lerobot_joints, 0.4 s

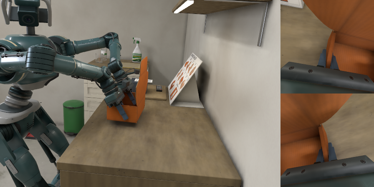R joints 103 32 -112 106 -117 64 -97, 541 -112 48, 53 1 -85, 1 -100 0, 9. L joints 106 28 -116 106 -116 63 -92, 538 98 50, 54 1 -84, 1 -100 0, 9. Torso joints 366. Base. Camera 774 -1092 449, -17 95 -28, 98 19 5
{"right_j1.pos": 102.7, "right_j2.pos": 32.0, "right_j3.pos": -112.3, "right_j4.pos": 105.7, "right_j5.pos": -116.8, "right_j6.pos": 64.5, "right_j7.pos": -97.2, "right_grip.pos": 8, "left_j1.pos": 106.3, "left_j2.pos": 27.9, "left_j3.pos": -116.4, "left_j4.pos": 105.8, "left_j5.pos": -115.8, "left_j6.pos": 63.4, "left_j7.pos": -91.9, "left_grip.pos": 8, "t1.pos": 366.1, "forward.pos": 0.0, "left.pos": 0.0, "turn_left.pos": 0.0}

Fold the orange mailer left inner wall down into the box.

{"right_j1.pos": 102.7, "right_j2.pos": 31.8, "right_j3.pos": -112.2, "right_j4.pos": 105.3, "right_j5.pos": -115.8, "right_j6.pos": 64.7, "right_j7.pos": -97.6, "right_grip.pos": 4, "left_j1.pos": 106.3, "left_j2.pos": 27.9, "left_j3.pos": -116.5, "left_j4.pos": 106.2, "left_j5.pos": -116.9, "left_j6.pos": 63.4, "left_j7.pos": -91.1, "left_grip.pos": 4, "t1.pos": 366.1, "forward.pos": -5.5, "left.pos": 66.7, "turn_left.pos": -3.7}
